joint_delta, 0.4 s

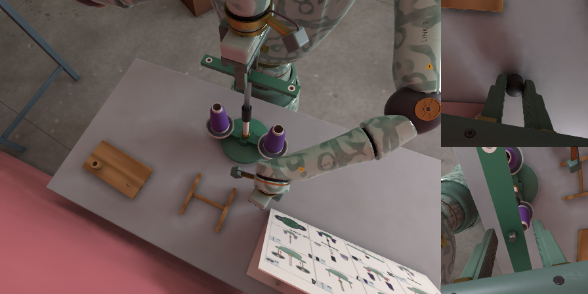R joints 101 5 -78 103 140 -126 55, 368 45 348, -1 1 -100, 100 -3 -1, 44. L joints 68 27 -88 75 91 -85 -24, 513 163 20, 0 -1 -100, -98 18 0, 21. Torso joints 314. Base. Camera 666 153 748, -31 -22 -93, -41 91 -8

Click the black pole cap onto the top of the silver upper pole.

R519505504489521496492500 L562539503612569415591479 B500500500
